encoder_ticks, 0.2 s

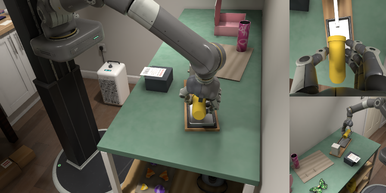R joints 15 64 23 66 -23 77 -41, 694 65 109, -21 33 -92, 94 33 -10, 46, tips 0 -38 176, 30 32 179, 0 32 178, -30 28 179. Torso joints 888. Base. Camera 1007 -662 750, -50 62 -60, 82 56 -10
2214,2772,2308,2804,1781,2927,1582,46,0,-38,176,30,32,179,0,32,178,-30,28,179,888,0,0,2048

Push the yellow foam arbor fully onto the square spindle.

2204,2710,2287,2895,1804,2826,1690,31,0,-32,175,30,27,178,0,29,178,-30,25,178,888,0,0,2048
